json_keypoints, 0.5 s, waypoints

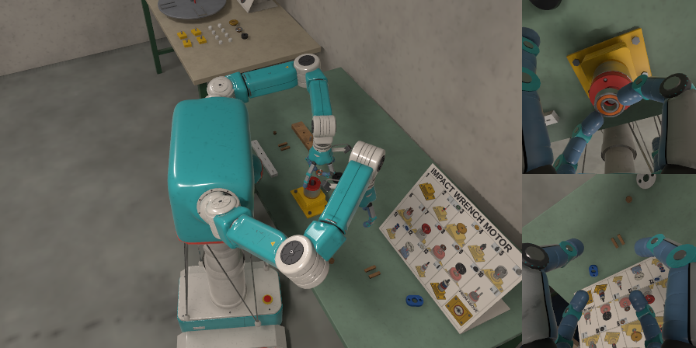R 397 -302 334, 0 0 -100, 83 56 0, 65, tips 0 -39 123, 39 0 123, 0 39 123, -39 0 123. L 368 30 147, 1 0 -100, 70 -72 0, 23, tips 0 19 111, 79 0 120, 0 -17 111, -80 0 119. Base. Camera 105 -1058 1329, 4 68 -73, 100 -7 -2
{"right": {"points": [397.7, -302.4, 453.5, 362.2, -326.2, 333.6, 432.6, -278.3, 333.5], "thumb": [0.0, -39.1, 122.7], "index": [39.4, 0.0, 122.8], "middle": [0.0, 39.4, 123.0], "ring": [-39.4, 0.0, 122.9]}, "left": {"points": [367.2, 30.0, 266.7, 383.0, 15.0, 146.8, 353.3, 45.4, 146.6], "thumb": [0.0, 19.1, 111.0], "index": [79.0, 0.0, 120.2], "middle": [0.0, -16.9, 110.9], "ring": [-79.8, 0.0, 119.4]}, "base": [0.0, 0.0, 0.000]}

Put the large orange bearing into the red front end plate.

{"right": {"points": [397.7, -302.5, 453.5, 362.3, -326.3, 333.5, 432.7, -278.4, 333.4], "thumb": [0.0, -39.3, 122.7], "index": [39.0, 0.0, 122.8], "middle": [0.0, 39.5, 123.1], "ring": [-38.9, 0.0, 123.0]}, "left": {"points": [344.4, 26.0, 240.6, 354.4, 15.3, 120.7, 335.2, 35.4, 120.5], "thumb": [0.0, 16.2, 109.3], "index": [79.5, 0.0, 119.9], "middle": [0.0, -12.4, 108.1], "ring": [-79.4, 0.0, 119.6]}}
